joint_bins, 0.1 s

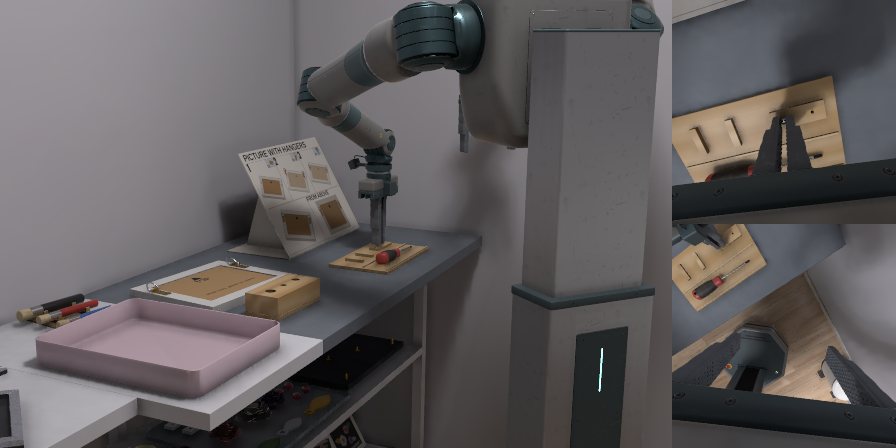R joints 128 27 -143 125 104 -46 77, 490 -182 296, 0 0 -100, 0 -100 0, 128. L joints 75 8 -109 63 -95 65 -89, 673 30 36, 0 0 -100, 54 -84 0, 7. Torso joints 872. Base. Camera -1403 1071 580, 89 -40 -21, -40 -91 0

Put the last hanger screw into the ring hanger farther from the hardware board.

128 128 128 128 128 128 128 255 132 130 126 134 130 128 130 1 128 128 128 128
